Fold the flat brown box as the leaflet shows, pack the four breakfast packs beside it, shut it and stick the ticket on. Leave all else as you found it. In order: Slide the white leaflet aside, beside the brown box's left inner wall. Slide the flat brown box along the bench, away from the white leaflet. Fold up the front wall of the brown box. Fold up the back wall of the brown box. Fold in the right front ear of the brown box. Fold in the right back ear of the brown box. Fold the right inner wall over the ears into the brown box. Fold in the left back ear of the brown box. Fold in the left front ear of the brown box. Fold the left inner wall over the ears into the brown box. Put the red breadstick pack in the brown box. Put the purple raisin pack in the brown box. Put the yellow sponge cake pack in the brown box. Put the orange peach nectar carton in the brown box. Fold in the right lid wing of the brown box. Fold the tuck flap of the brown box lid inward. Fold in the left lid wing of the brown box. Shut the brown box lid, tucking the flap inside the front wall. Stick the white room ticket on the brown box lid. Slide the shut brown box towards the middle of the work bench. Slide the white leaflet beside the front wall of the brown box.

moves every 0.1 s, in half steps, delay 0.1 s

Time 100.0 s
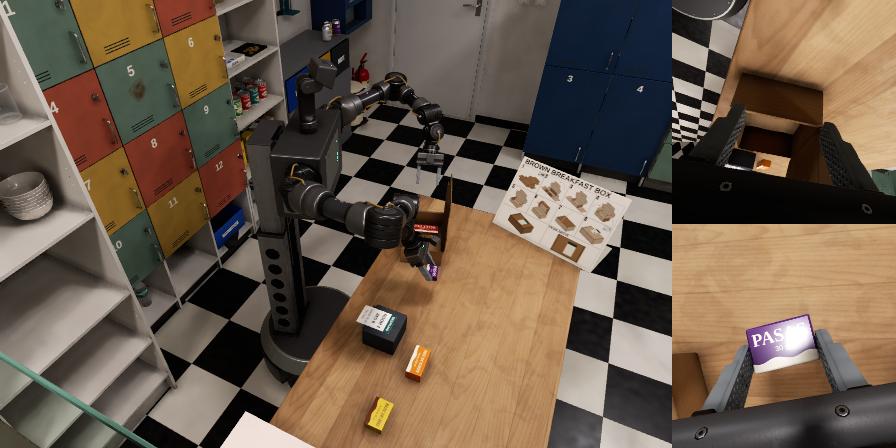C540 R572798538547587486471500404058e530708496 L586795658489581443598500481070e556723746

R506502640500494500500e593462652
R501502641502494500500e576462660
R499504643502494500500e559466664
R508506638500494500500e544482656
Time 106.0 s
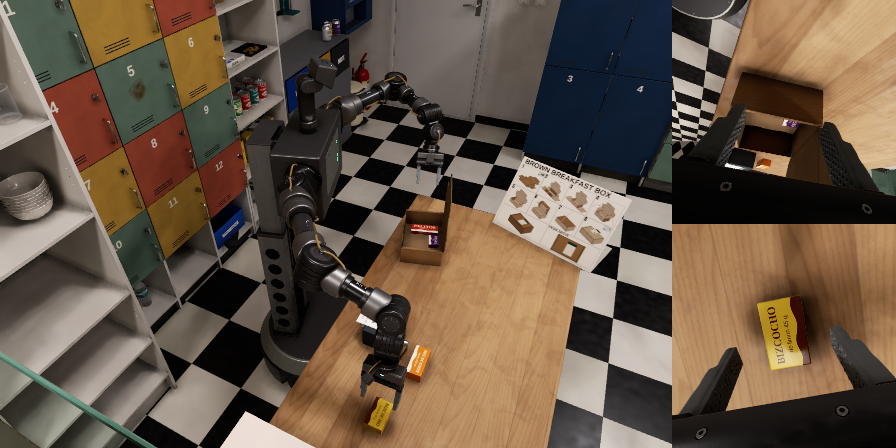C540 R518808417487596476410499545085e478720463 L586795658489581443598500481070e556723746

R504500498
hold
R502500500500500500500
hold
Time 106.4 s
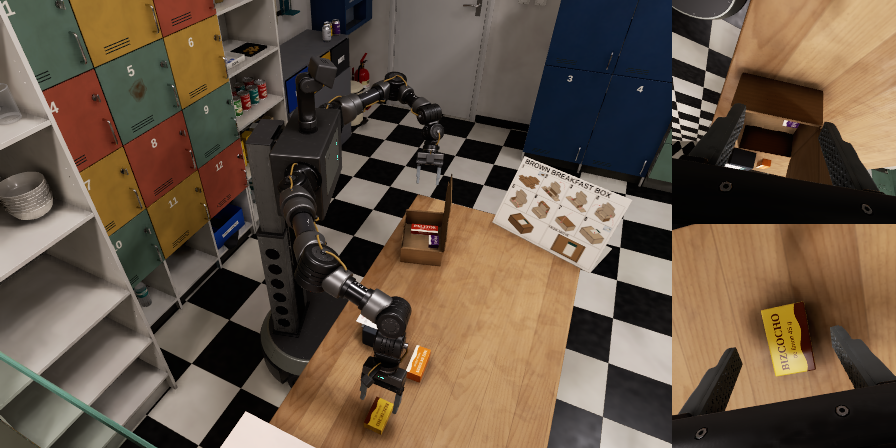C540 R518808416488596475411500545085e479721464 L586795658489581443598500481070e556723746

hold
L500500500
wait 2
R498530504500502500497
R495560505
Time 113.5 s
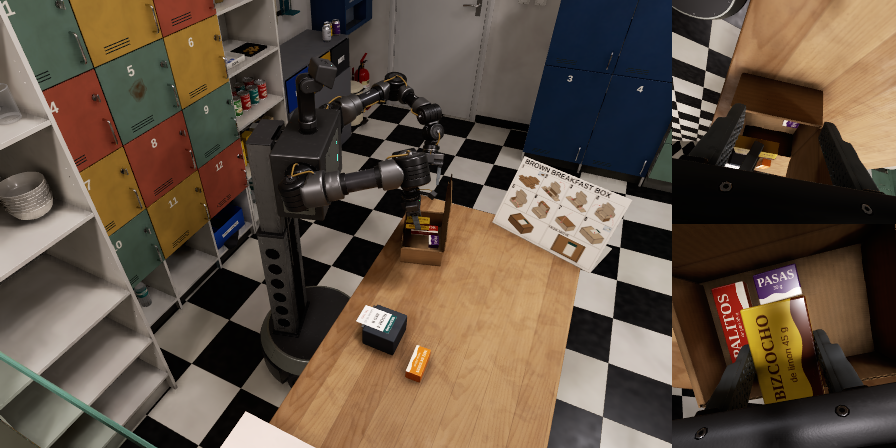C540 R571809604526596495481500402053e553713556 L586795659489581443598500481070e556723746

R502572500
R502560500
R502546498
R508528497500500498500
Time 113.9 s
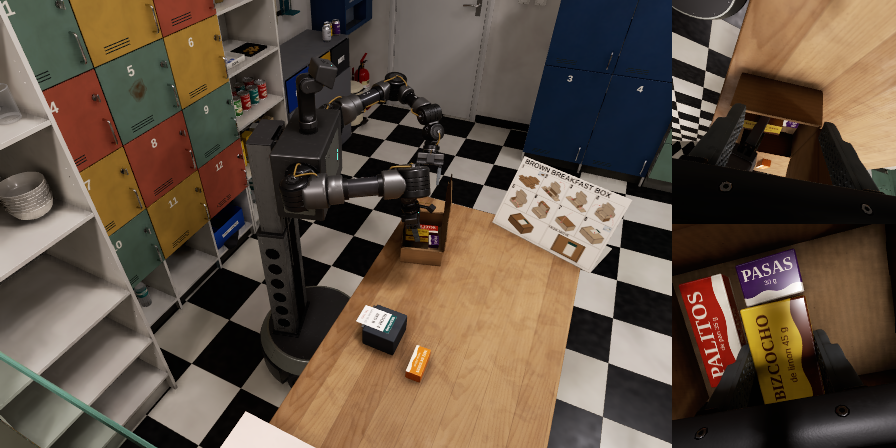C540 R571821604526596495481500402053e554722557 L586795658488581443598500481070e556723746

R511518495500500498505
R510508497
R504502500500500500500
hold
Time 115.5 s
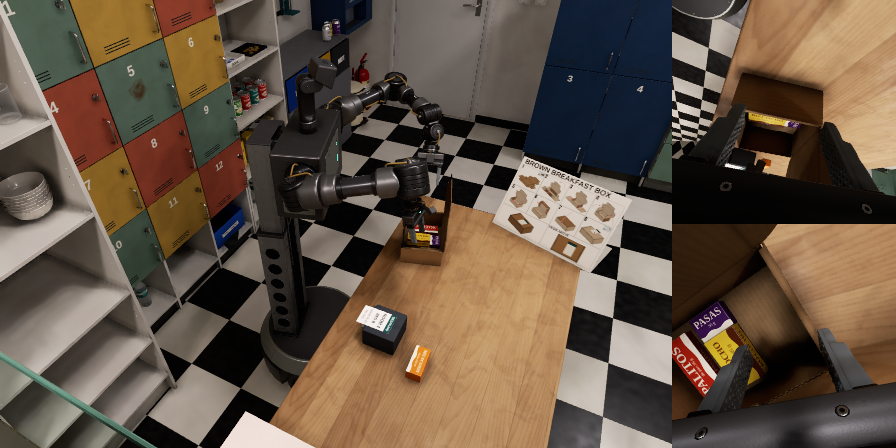C540 R566801574518598490441502419066e546703526 L586795658488581443598500481070e556723746

R474496360499550506500
R477498358500550504500
R479502358498550504503e437502402
R479502358498550504500e434502412
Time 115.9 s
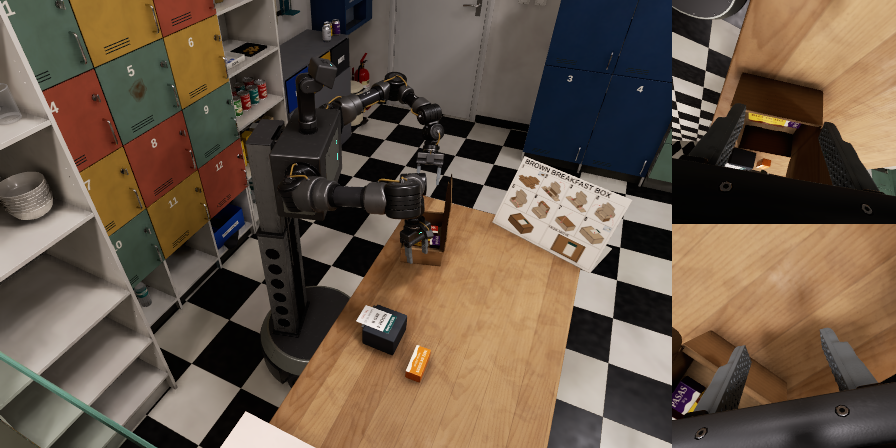C540 R561800545510598486417500444069e534704503 L586795658489581443598500481070e556723746

R481500357496550503500e431506417
R483500359496550503500e432506427
R483498359494550501504
R483496359494550501500
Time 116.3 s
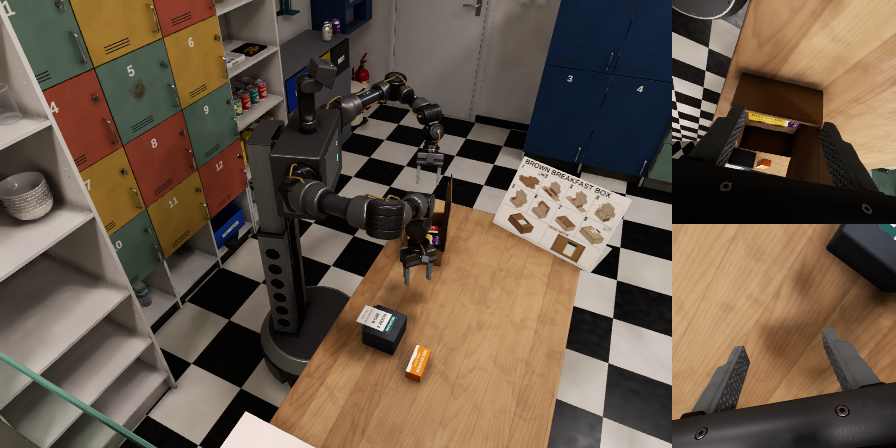C540 R558801520502598482404497473069e523705490 L586795658489581443598500481070e556723746

R481498359492550501500
R483502359490548501500e452510462
R483510359490548499504e461512471
R485518359488548499500
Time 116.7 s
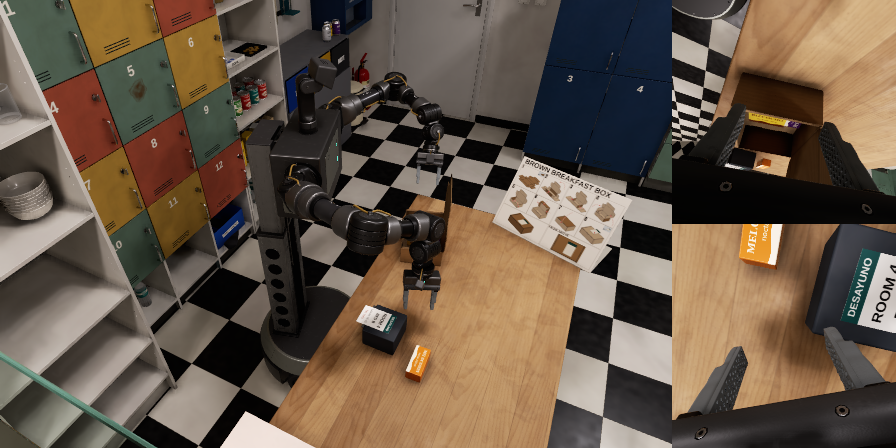C540 R555801491494597478400496508073e512707480 L586795658489581443598500481070e556723746

R484526365488546499500
R487528386488538499500
R490526418490528499500
R497514457494514499500
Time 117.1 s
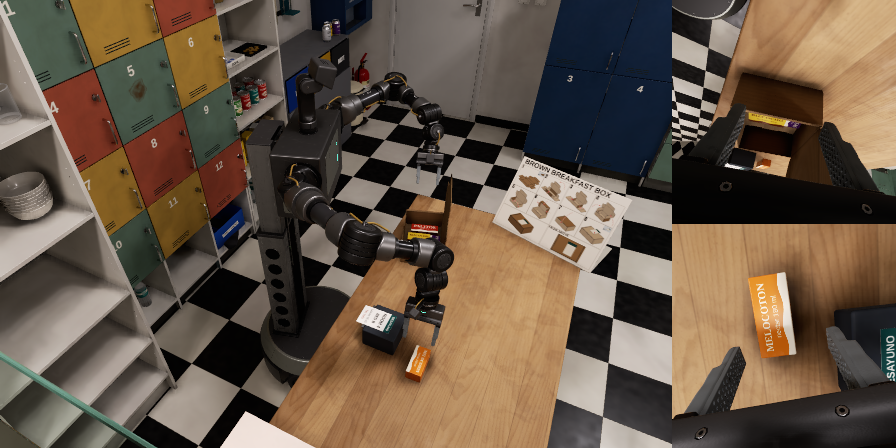C540 R552805464487596474408498539077e507712476 L586795658489581443598500481070e556723746

R502504486
R504498500498500498500
hold
hold
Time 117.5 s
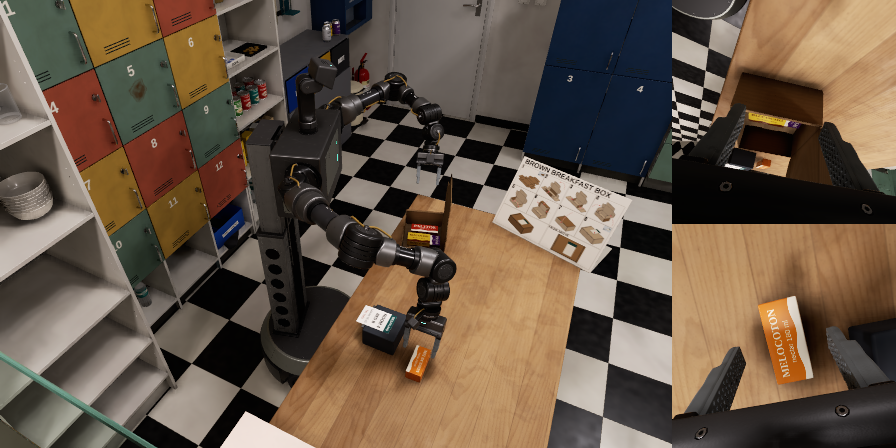C540 R551807458486595473411500545077e508714476 L586795658489581443598500481070e556723746

R502532502500498500497
R502562504500496500500
R501578506e519538506
R502572502500498500497e517544506
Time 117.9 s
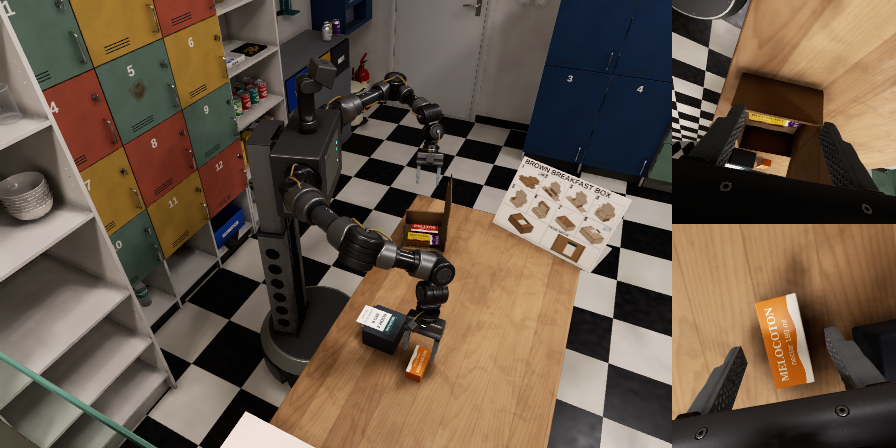C540 R551813458486595472410500544074e509717476 L586795658489581443598500481070e556723746

R500556500e510538503
R498540500500500500497e504534500
R502518502
R500506502500500500497
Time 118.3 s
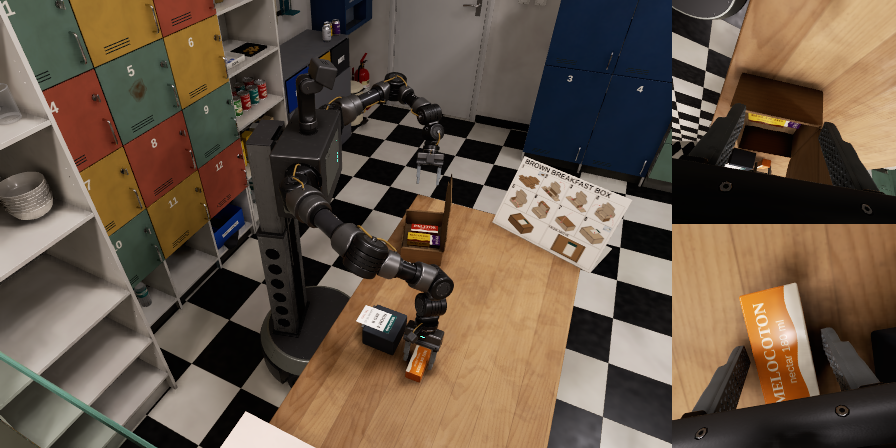C540 R552826459486595472410500544068e512726477 L586795658489581443598500481070e556723746

hold
R500498500500500500497
hold
R498500500500500500497
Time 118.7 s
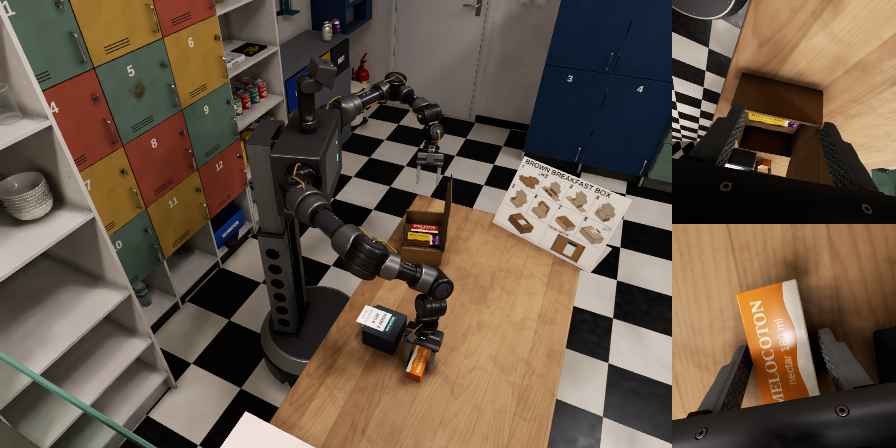C540 R552826459486595472410500544062e512726477 L586795658489581443598500481070e556723746

hold
R500500500500500500497
hold
R500500500500500500497
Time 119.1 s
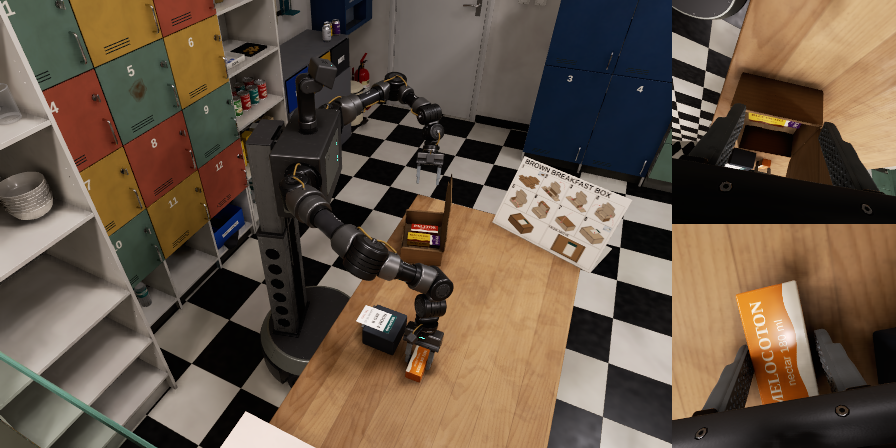C540 R552826459486595472410500544056e511726477 L586795658489581443598500481070e556723746

hold
R500500500500500498497
hold
R500498500500500500497
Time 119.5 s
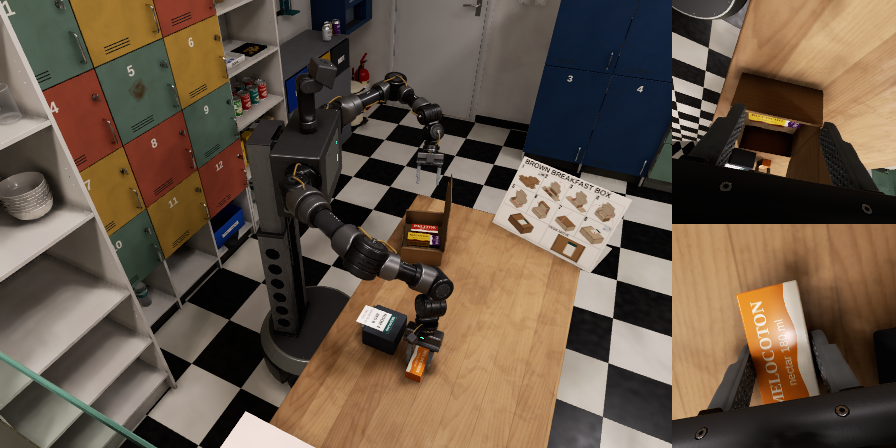C540 R552826459487595472410500544050e511726477 L586795658489581443598500481070e556723746

hold
R498500500500500500497
hold
R498498500
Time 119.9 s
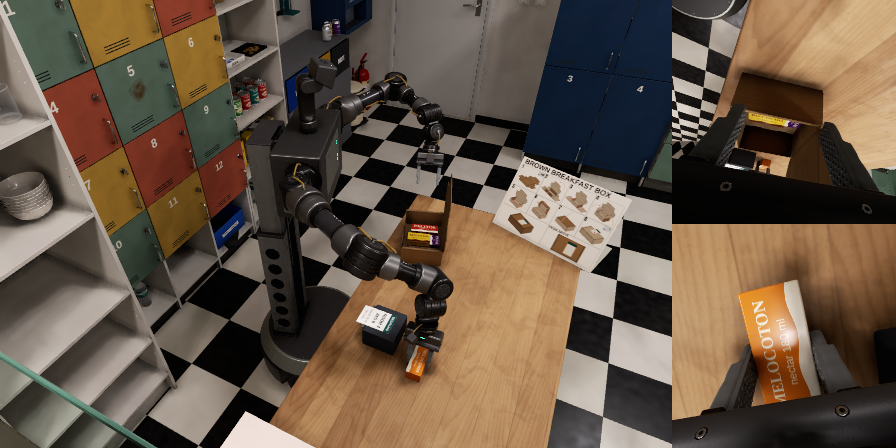C540 R552826459487595472410500543047e511726477 L586795658488581443598500481070e556723746

R500482500
R500460500502496500500
R504418502504480500500
R503384510508464501500
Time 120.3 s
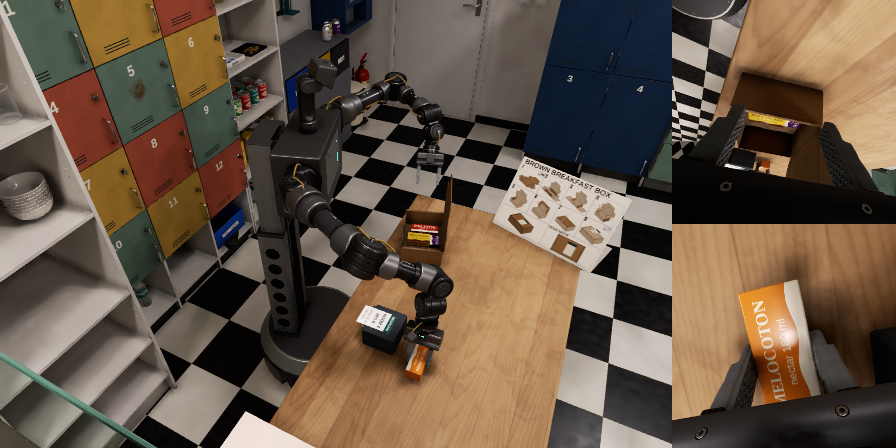C540 R552821459487595473409500541047e508721475 L586795658488581443598500481070e556723746

R507384543510454501500
R509406580510452501500
R515444613508450501500e499450510
R517474629508450501500e521452523
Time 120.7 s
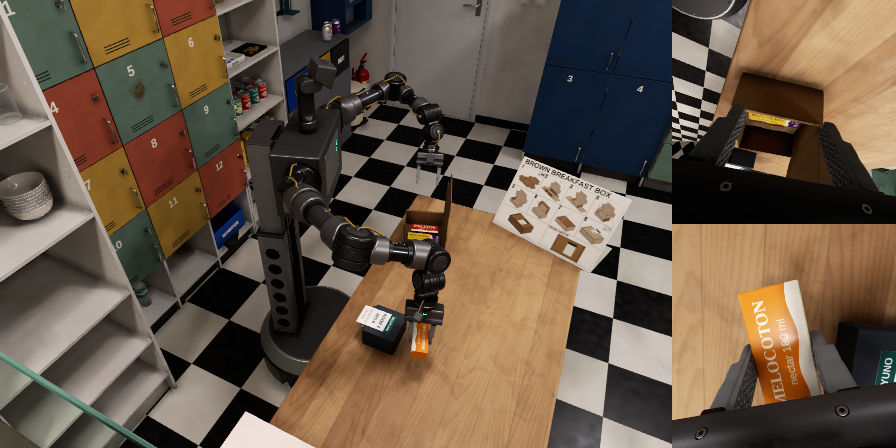C540 R553801467494597476401498515047e503711474 L586795658489581443598500481070e556723746

R518490637508450501500e535464528
R517494641506450499500e543478531
R517498641504452497500e550486536
R517498641504450498500e559484545
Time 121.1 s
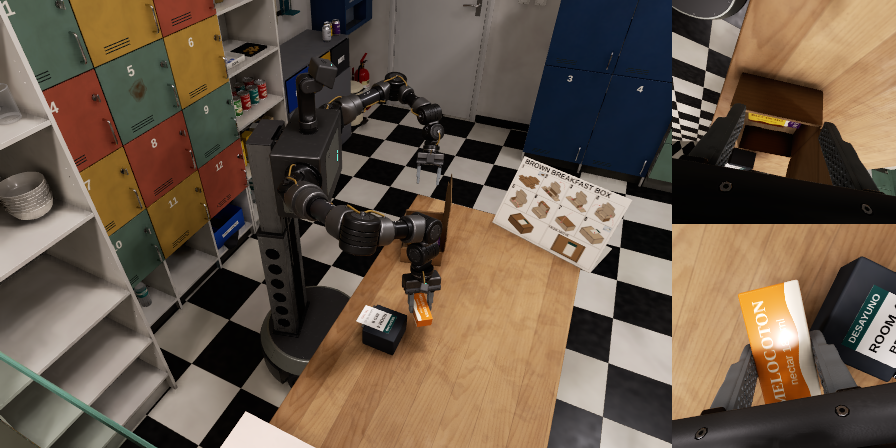C540 R556798493502598479402498480047e508704479 L586795658488581443598500481070e556723746

R517498643504450498500e566486554
R519498643504450497500e569488563
R517498641502452496500
R518498639500450496500
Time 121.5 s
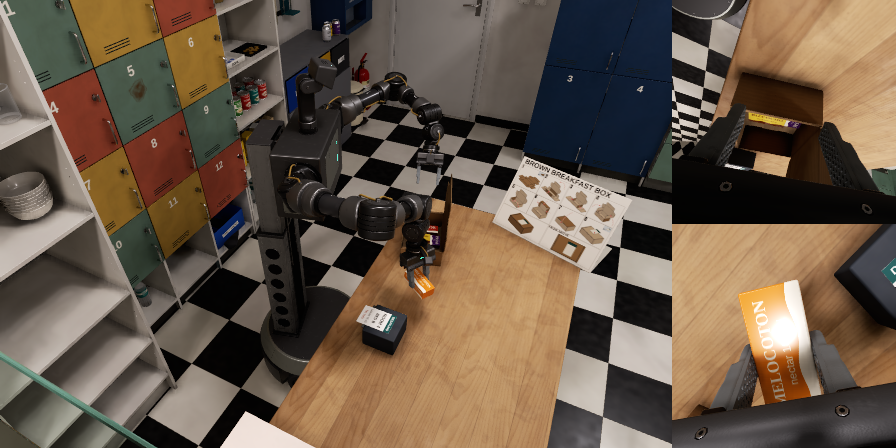C540 R560797525512598484417501444047e525701493 L586795658488581443598500481070e556723746

R520498637498450496500
R524500636498452496500e571494599
R534502637497452494500e568496609
R540506634497452494500e559502610
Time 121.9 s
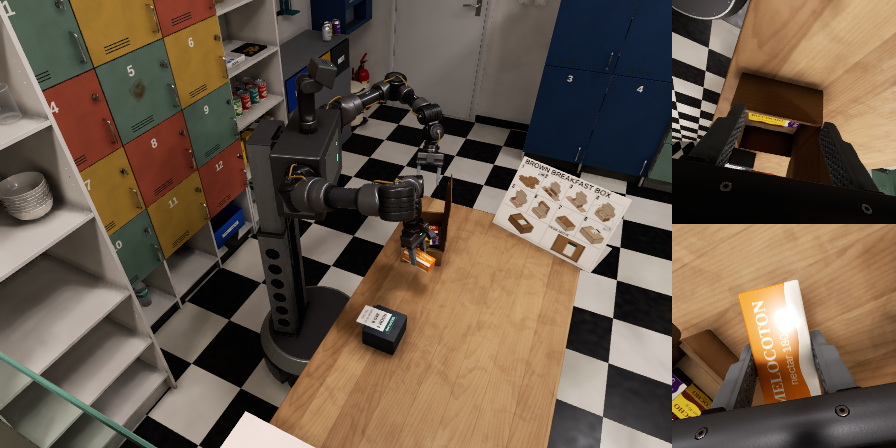C540 R564797553520597488441502419047e539699513 L586795658489581443598500481070e556723746

R543512632495450493500e553512611
R544516624495452491500e546520608
R534524601495462491500e534520587
R522528569497472494500
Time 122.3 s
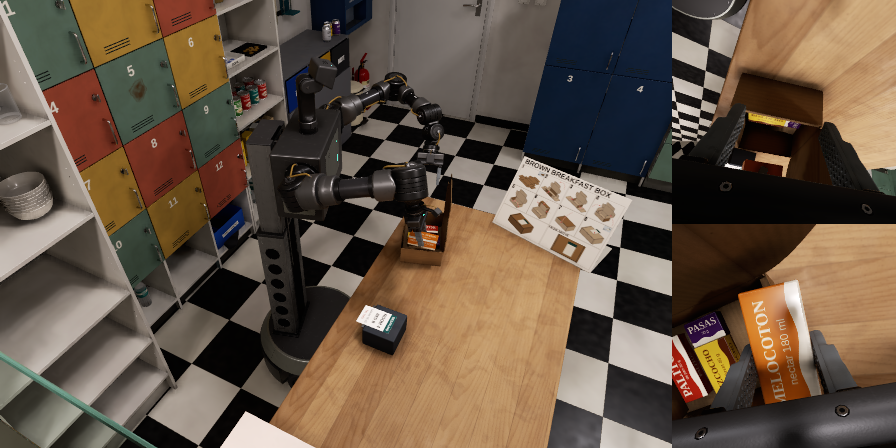C540 R572800580528596493472501404047e548703535 L586795658488581443598500481070e556723746

R510520533
R503506510500494498500
hold
hold
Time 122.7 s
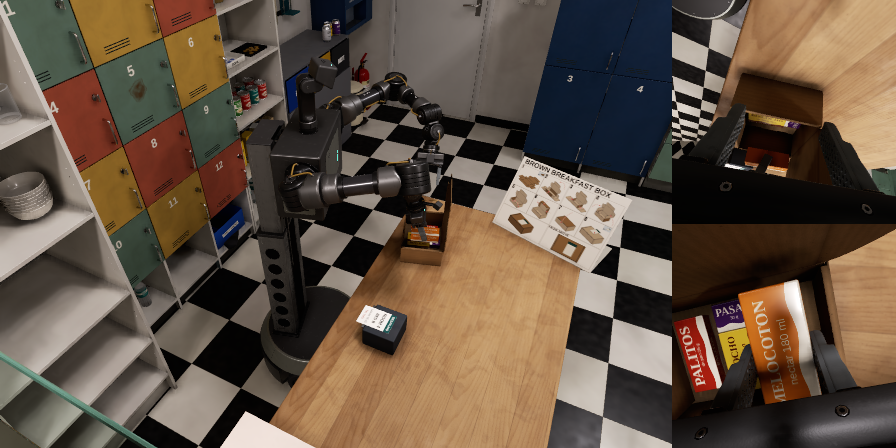C540 R574804586530595494481500402047e550705539 L586795658488581443598500481070e556723746

hold
hold
R500532498
R500564498
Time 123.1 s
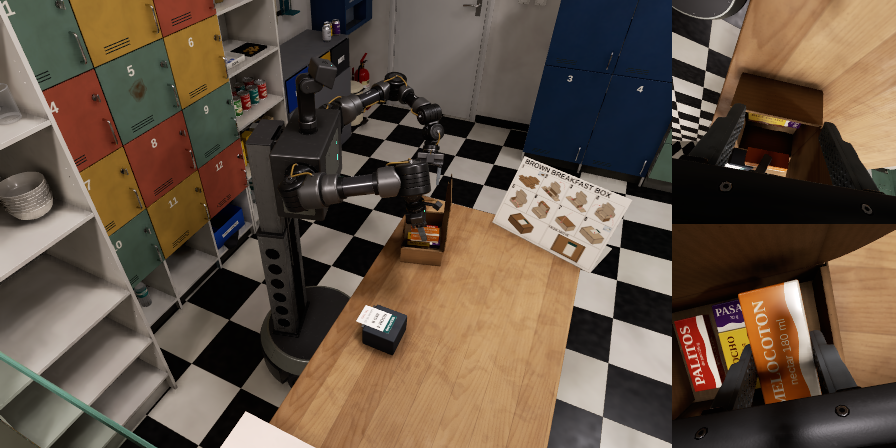C540 R574804586530595494481500402047e550705539 L586795658488581443598500481070e556723746

R500580498
R502572498
R500560500
R498544500 L496500498500504496495
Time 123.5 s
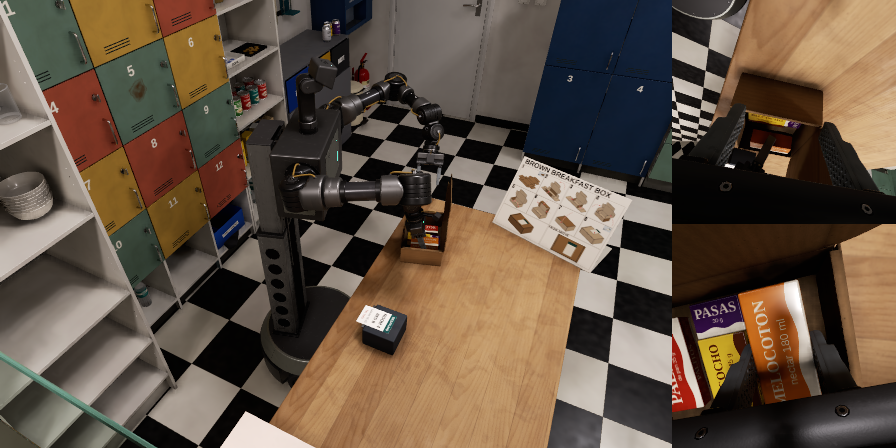C540 R574818586530595494481500402047e552717540 L586795658488581443598500481070e556723746

R498526500 L490506487507520479500
R498516500500500500505 L481512474513536461494
R498508500 L476514465516546452500
R498500498 L476514463518550452495
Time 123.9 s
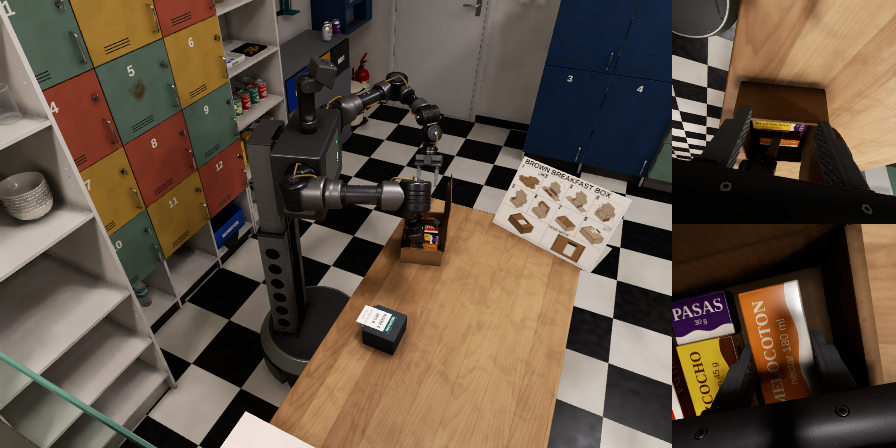C540 R574825586530595494481500402052e553723540 L584797656493585448594488468060e558722744

R500478500e498474500 L476516465522552452500
R500454500 L478516465524554454495
R500430500 L482514464525554457500e544474419
R500414500 L488512462527554461495e544470404
